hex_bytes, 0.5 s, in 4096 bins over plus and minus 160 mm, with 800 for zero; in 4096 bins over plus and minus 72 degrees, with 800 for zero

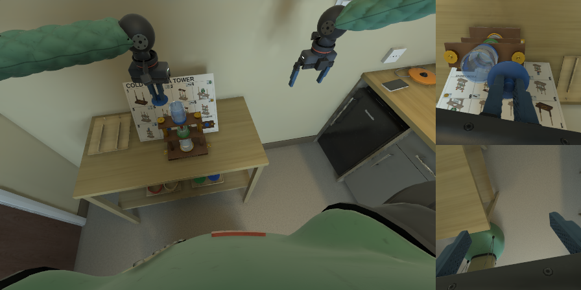R 349 468 608, 0 100 0, 98 0 19, 110. L -209 446 496, -1 100 0, -100 -1 2, 14. Base. Camera 807, 0 84 55, 100 0 0

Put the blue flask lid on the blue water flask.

80080080080080080000079F5AF8B8802805847FFF800800800
